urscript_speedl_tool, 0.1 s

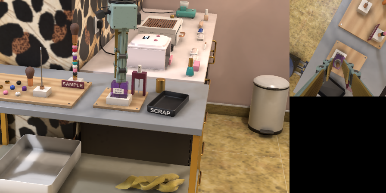R -61 508 1551, 0 100 0, -19 0 98, 35. Camera 1424, 2 35 93, 100 -4 0

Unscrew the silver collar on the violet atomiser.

speedl(in_tool([0.000, 0.000, 0.000, 0.00, 0.00, 0.00]), a=5)
rq_move(254)
